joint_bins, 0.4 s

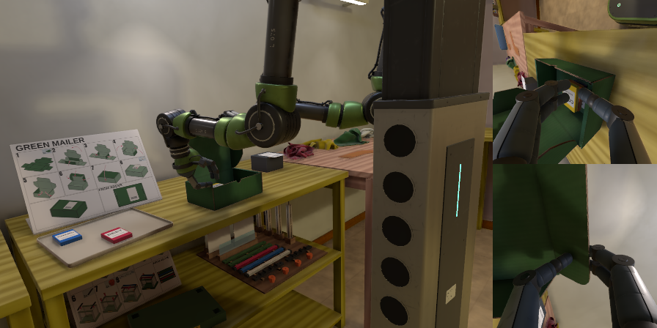R joints -42 2 99 -30 -58 39, 595 82 267, 99 16 3, -3 0 100, 8, tips 0 -12 142, 12 13 145, -12 13 145. L joints 18 1 96 8 -97 -98, 468 222 103, 12 -73 -67, -9 66 -74, 11, tips 0 13 145, 12 -15 147, -12 -15 147. Torso joints 754. Base. Camera -451 712 373, 80 -56 -21, -58 -81 -7

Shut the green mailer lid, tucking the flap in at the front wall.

122 118 128 121 133 140 0 128 129 127 128 126 127 128 127 127 128 128 128 128 128 128 92 128 128 128 128 128 128 128 128 128 128 128 128 128
